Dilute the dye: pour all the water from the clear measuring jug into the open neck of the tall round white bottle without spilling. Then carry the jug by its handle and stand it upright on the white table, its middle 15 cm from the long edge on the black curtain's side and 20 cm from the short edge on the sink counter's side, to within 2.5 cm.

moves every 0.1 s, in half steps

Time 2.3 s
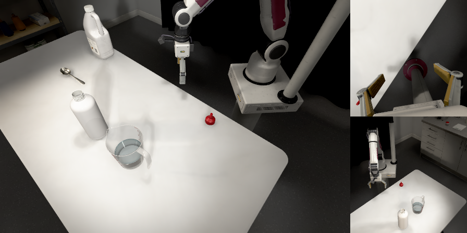C551 R505651441500600500495500600144

R500500500500500500460
R497500492499498502460
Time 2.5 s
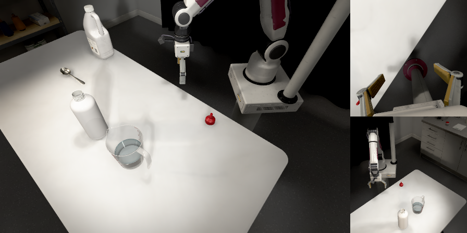C551 R505651441500600500495500600144

R494500477499496506460
R488500453497492514500
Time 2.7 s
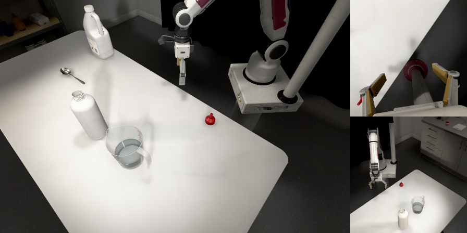C551 R504651438498600500494500600127

R483498431495488522460
R481498414493482528460
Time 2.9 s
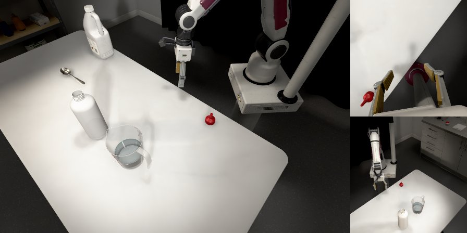C551 R503651433492600498491501600098

R479496400491480531460
R480494393490478533460
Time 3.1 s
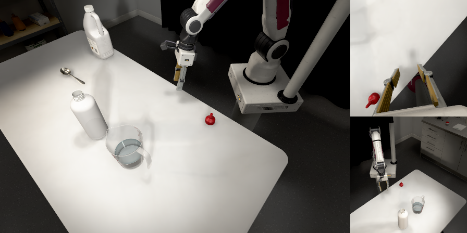C551 R500651422480598494482502598048

R481492392487478534473
R480490393487478534500
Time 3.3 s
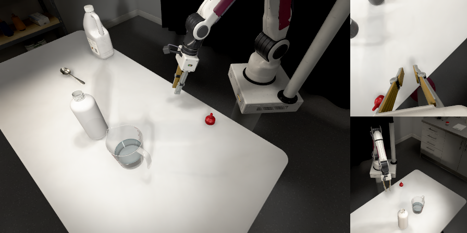C551 R499650412470595489475503597032

R482490394486478533500
R481490392486478533500
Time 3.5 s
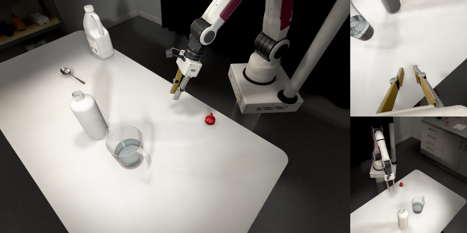C551 R497649402462591483468504595032

R482492394484476532500
R483490393484476532500
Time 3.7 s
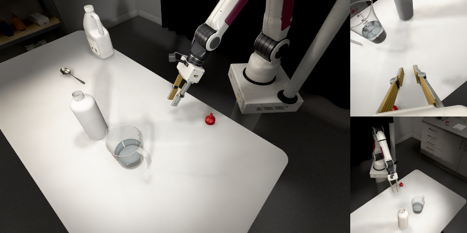C551 R496648394456587478462505593032

R484490395482476531500
R487488393481476529500
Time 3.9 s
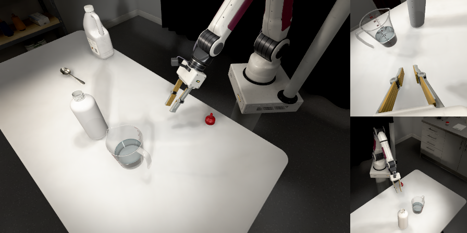C551 R493647382448579467453506588032

R492486393481474529500
R497484395481474529500
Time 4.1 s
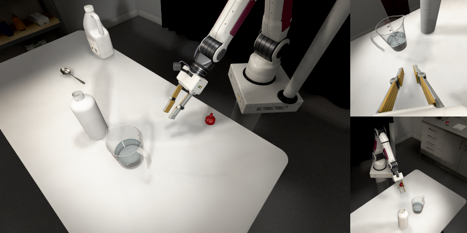C551 R493645372445572459445506584032

R499482401479474528500
R497482404478474527500
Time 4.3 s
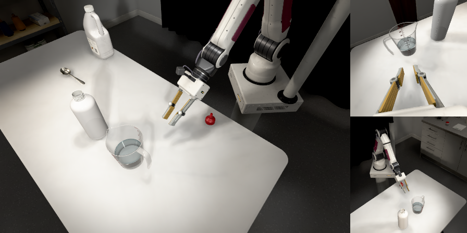C551 R492644363442564450438506579032

R496484406478474527500
R491490411478474527500
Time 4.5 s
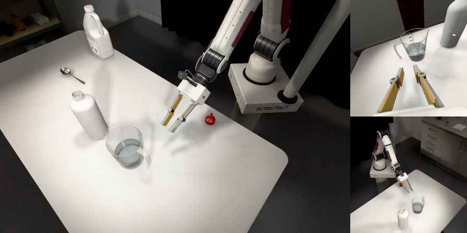C551 R492642354442556441432506573032

R486496417480474526500
R478504424481476524500
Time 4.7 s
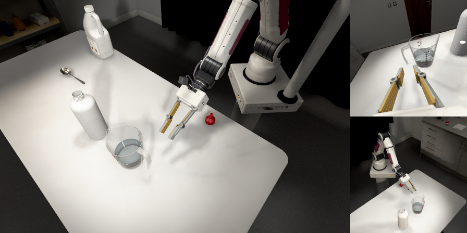C551 R491642349442549435427505568032

R473512433482480522500
R473518448484484519500
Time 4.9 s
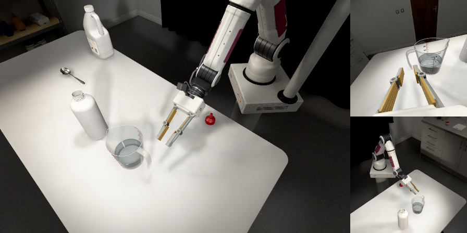C551 R489643342444541428422503563032

R475520461487486516500
R480516472490490511500
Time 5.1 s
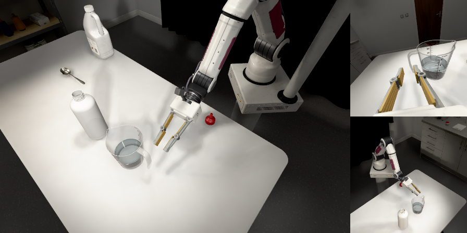C551 R487645338445535424419501559032

R487514482494494508500
R491508491
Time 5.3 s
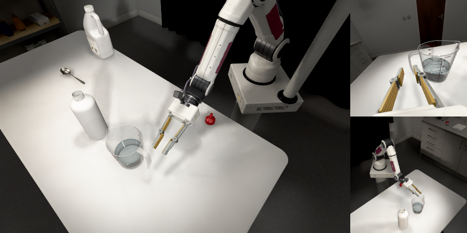C551 R485646335446531422418500557032

R496504496499498502500
hold
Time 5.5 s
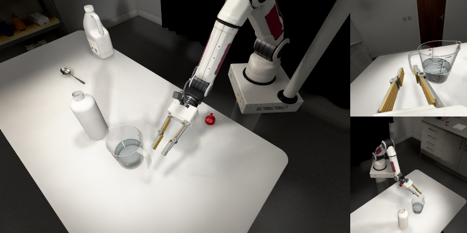C551 R485646335446531421417500556032

hold
R498500499
R490502493
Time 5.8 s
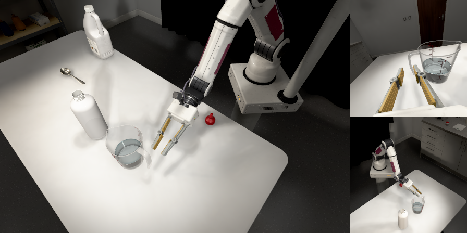C551 R484646335446531421417500556032

R480506481
R470512467
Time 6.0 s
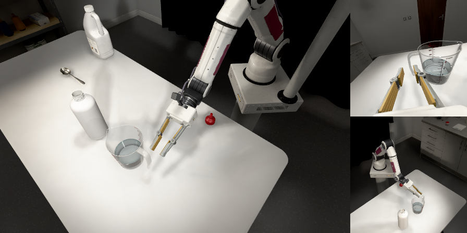C551 R483647334446531421417500556032

R464514455
R465516453500502500500
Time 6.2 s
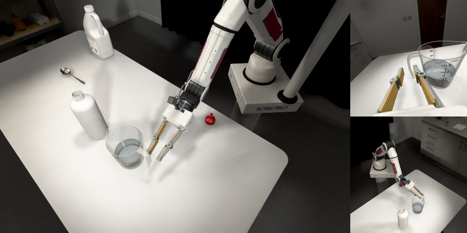C551 R481648331447531421417500556032

R470514458
R478510469
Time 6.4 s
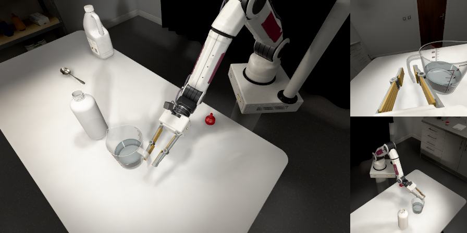C551 R477649326446531422418500557032

R484506478
R490502488
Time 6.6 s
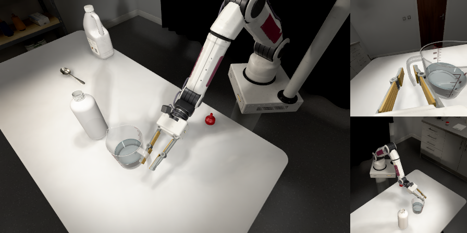C551 R475650323446531422418500557032

hold
hold
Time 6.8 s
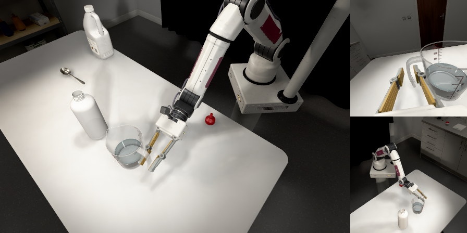C551 R474650322446531422418500557032

R502500501500500500468
hold
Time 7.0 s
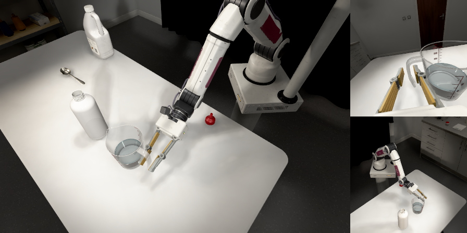C551 R474651322446531422418500557032

R500500500
hold
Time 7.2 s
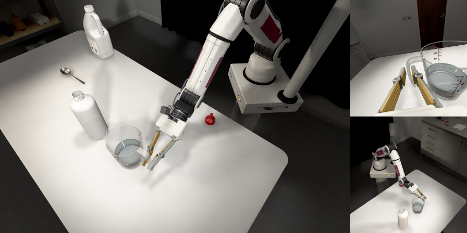C551 R474650322446531422418500557009

hold
hold
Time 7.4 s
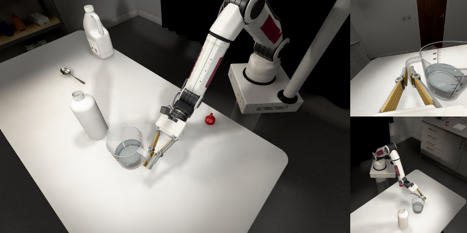C551 R474650322446531422418500557008

hold
hold
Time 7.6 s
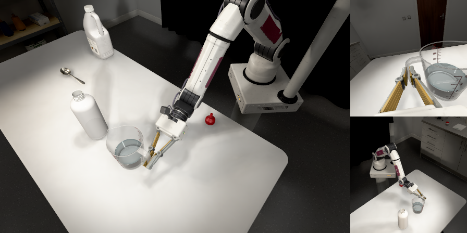C551 R474650322446531422418500557008

R500494500
R500488500
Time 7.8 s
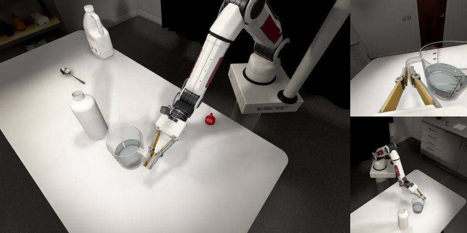C551 R474650322446531422418500557008

R500472500
R497456496501502503500
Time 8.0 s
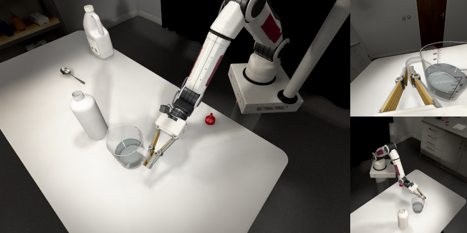C551 R474648322446531422418502557008

R494438495502504505500
R492426494502508505500
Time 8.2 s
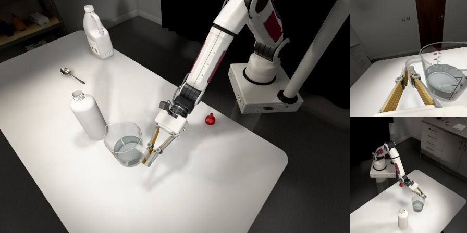C551 R474642322445531423419501558008

R487416491499512502500
R483412489496514498500
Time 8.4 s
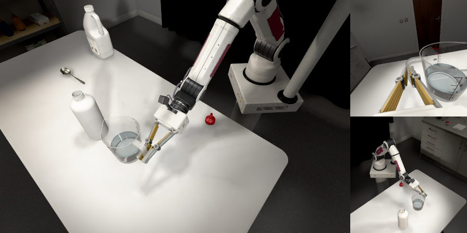C551 R473637321442531424421501561008

R478414486492516494500
R474418489491518491500
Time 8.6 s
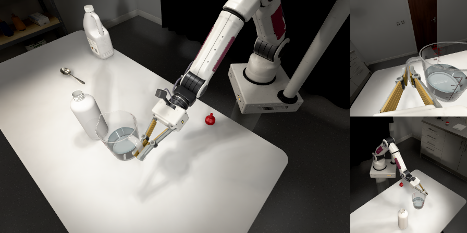C551 R470627320439531427425507566008

R471422490488518489500
R471424492488516489500
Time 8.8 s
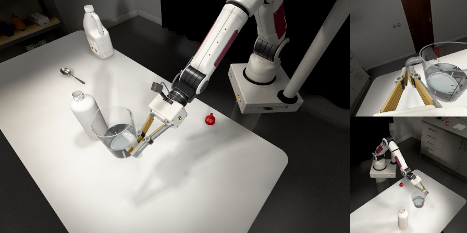C551 R468622319436531429429511569008

R467430494485516490500
R463432497485514490500
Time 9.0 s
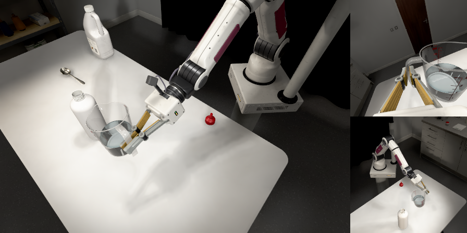C551 R465613318434530431434520572008

R457438501485514490500
R453440503485512490500
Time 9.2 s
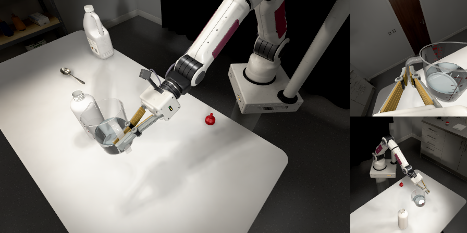C551 R462609318433529432437525574008

R449450508485512490500
R449458512485510490500
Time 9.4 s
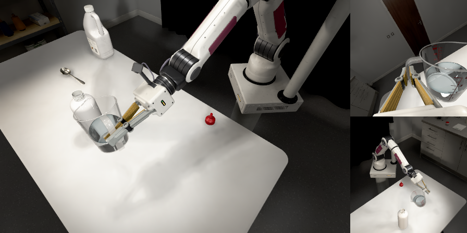C551 R456603319431528434442533574008

R452470516487506491500
R460478518489504495500
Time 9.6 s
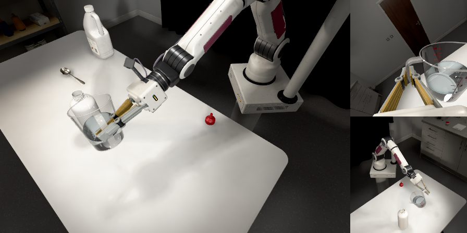C551 R452601320431528433445539574008

R469486518493502496500
R476488517495502497500
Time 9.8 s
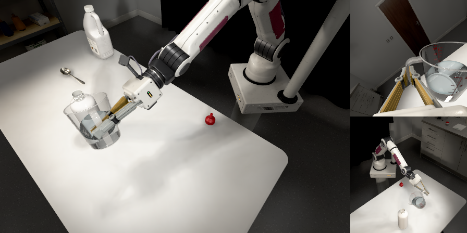C551 R449600322431527433446542573008

R483490512
R487494509498502499500
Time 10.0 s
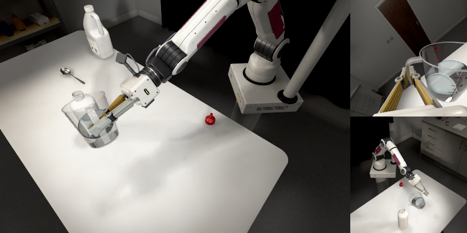C551 R448599323431527433447544572008

R490496506
R493496505500500500500
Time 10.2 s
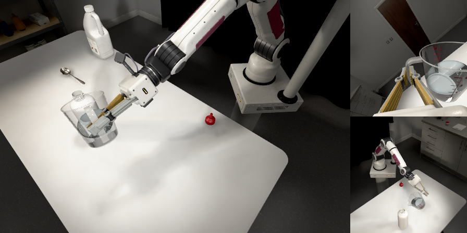C551 R446599323431527433447545572008

hold
R500498500502500501500
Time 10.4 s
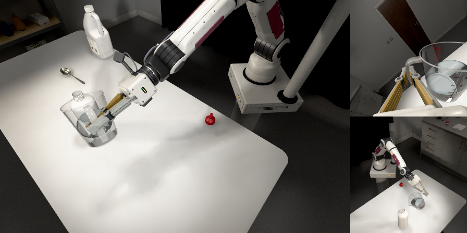C551 R446599324431527433447545572008

hold
hold
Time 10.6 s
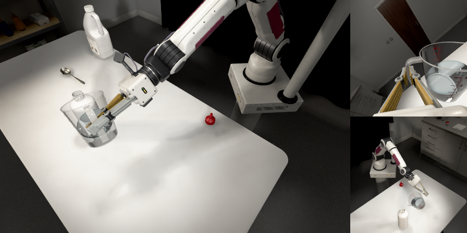C551 R446599323431527433447545572008

hold
R498498504
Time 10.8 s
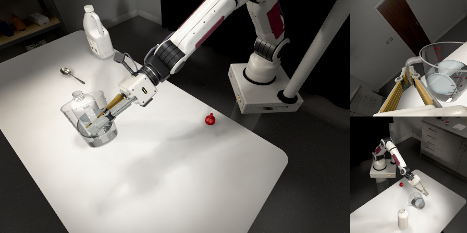C551 R446599323431527433447545572008

R496496507
R492496512500500500500
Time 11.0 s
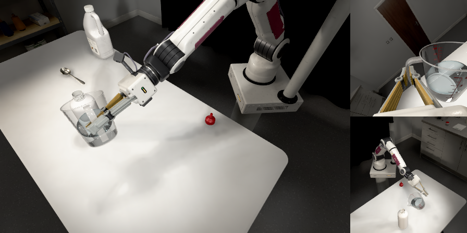C551 R446599324431527433448545572008

R491496513498498499500
R486496518496498498500
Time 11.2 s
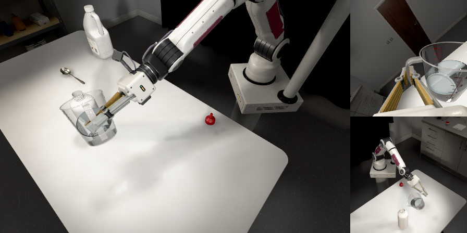C551 R445599325431526432447547571008

R485494521496500498500
R484494523496500498500
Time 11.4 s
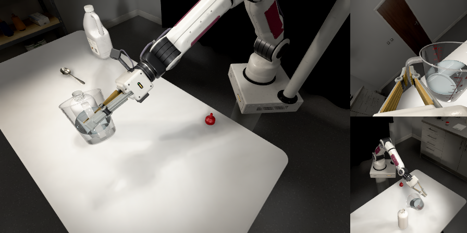C551 R443599327432526432448549570008

R484492523496500498500
R481492524495500497500
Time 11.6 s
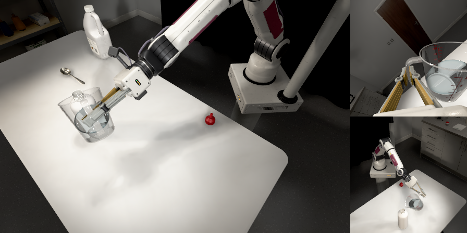C551 R442598329432525431449551569008

R481490524494500495500
R484490523494500495500
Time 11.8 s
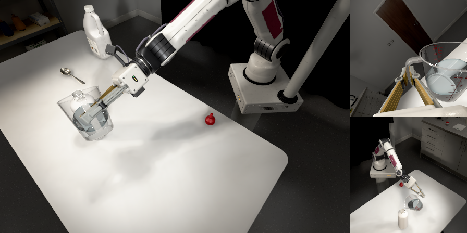C551 R440598332433525430450554568008

R486488522493500496500
R489488517493500496500
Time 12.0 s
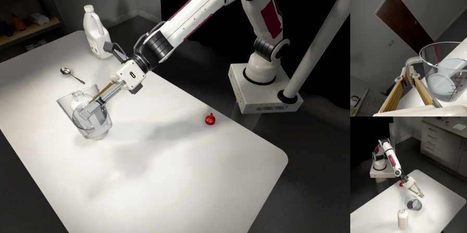C551 R439597333433524429450556566008

R491486513491500495500
R493484510492500494500
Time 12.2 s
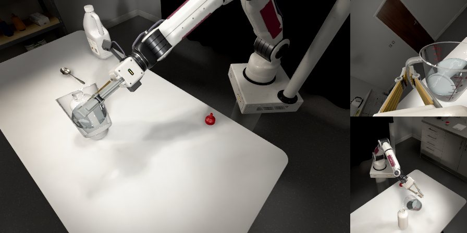C551 R438595335434523429452559564008

R494482508492500494500
R495484506492500494500
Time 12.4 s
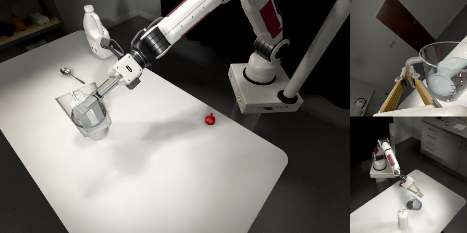C551 R438594335435523428453562563008

R494482508489500495500
R494484508489500495500
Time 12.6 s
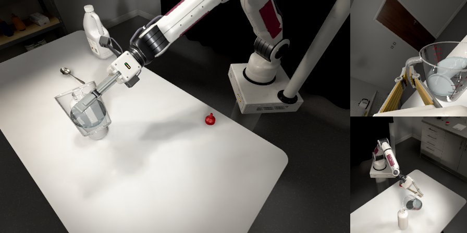C551 R437592336435522427455566560008

R494484508489500495500
R494484508492500494500
